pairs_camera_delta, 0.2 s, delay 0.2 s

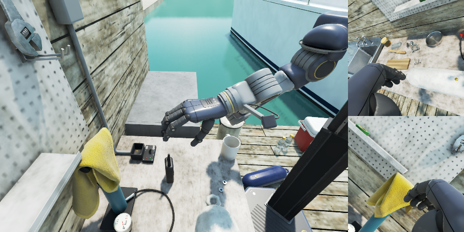R 18 61 445, -48 74 47, -85 -27 -44, 72, tips 15 3 124, 21 90 125, 4 90 125, -13 91 122, -28 92 108. L 315 22 235, 1 78 63, 75 -42 50, 96, tips 15 12 123, 21 -106 124, 4 -106 125, -13 -107 122, -28 -104 102. Camera 1575, -1 -78 -63

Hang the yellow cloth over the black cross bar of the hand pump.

R: position x=+7 y=-6 z=-4 rotation rx=+0.1 ry=+0.1 rz=-0.2 grip=-1 thumb thumb_x=+0 thumb_y=+0 thumb_z=+0 index index_x=+0 index_y=+0 index_z=+0 middle middle_x=+0 middle_y=+0 middle_z=+0 ring ring_x=+0 ring_y=+0 ring_z=+0 little little_x=+0 little_y=+0 little_z=+0 | L: position x=+0 y=+0 z=+0 rotation rx=+0.0 ry=+0.0 rz=+0.1
